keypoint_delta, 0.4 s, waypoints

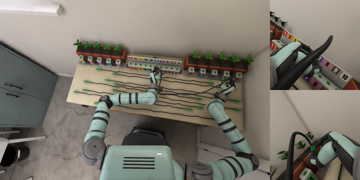R 468 816 294, 0 15 99, 99 -14 2, 3, tips 15 27 90, 15 48 92, 6 37 53. L 86 827 372, 73 17 66, 64 13 -75, 2, tips 16 -28 89, 17 -49 91, 5 -38 52. Base. Camera 940, -10 96 28, 99 10 0

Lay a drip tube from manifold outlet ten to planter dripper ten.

R471495507567518494557524483t502513494i503488493m500500500 L550500483456514542455520529t501488495i501512493m500500501 B500500500
